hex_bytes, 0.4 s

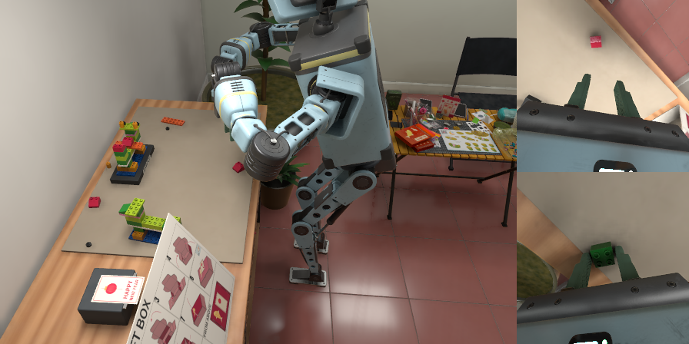R -133 936 1392, -1 100 1, -48 0 -88, 41. L -80 760 1002, 0 100 0, 39 0 -92, 40. Base. Camera 963, 1 68 73, 100 -1 0

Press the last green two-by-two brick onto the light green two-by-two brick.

7FD7FD7C5800800800D09800800800800800800A4F800800800
